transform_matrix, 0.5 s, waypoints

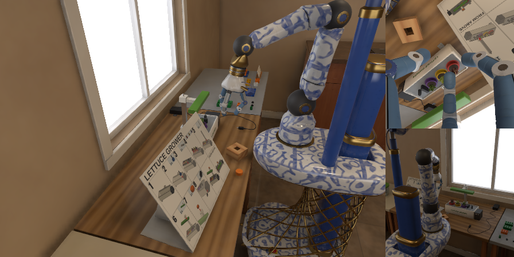R 340 139 273, 19 11 -98, 91 35 21, 38, tips 0 -38 147, 22 14 147, -15 8 147. Base. Camera 168 1067 757, 28 -81 -52, -95 -30 -4
matrix: -0.362 0.914 0.186 0.340 0.932 0.347 0.106 0.139 0.033 0.212 -0.977 0.273; gripper: 0.038; thumb: 0.000 -0.038 0.147; index: 0.022 0.014 0.147; middle: -0.015 0.008 0.147
base: 0.000 0.000 0.000

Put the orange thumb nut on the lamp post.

matrix: -0.881 0.463 0.101 0.302 0.470 0.880 0.064 0.171 -0.059 0.104 -0.993 0.184; gripper: 0.039; index: 0.023 0.014 0.147; middle: -0.015 0.008 0.148
